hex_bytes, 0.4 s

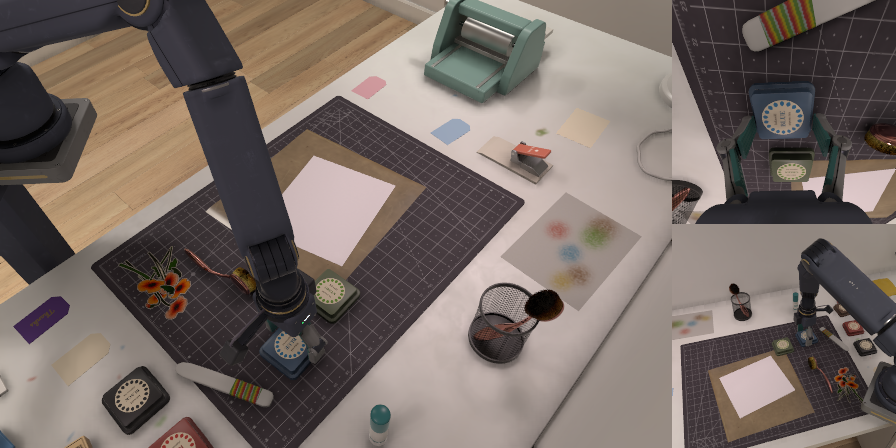R -85 705 339, 2 100 3, -79 0 62, 72. Camera 728, -3 78 62, 100 3 0

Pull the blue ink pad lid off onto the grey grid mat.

800802804800800800799
